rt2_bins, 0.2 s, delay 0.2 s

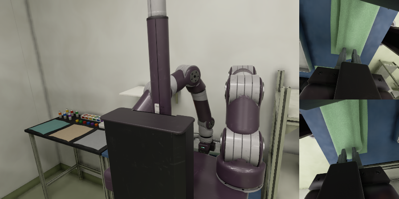R 401 -138 870, 1 1 -100, 100 -1 1, 20. L 402 4 870, 0 0 -100, -100 -1 0, 20. Base. Camera -503 -240 1480, 82 51 -27, 51 -86 -6

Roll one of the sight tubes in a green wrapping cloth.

0 128 128 128 128 128 128 200 128 128 128 128 128 128 200 128 128 128
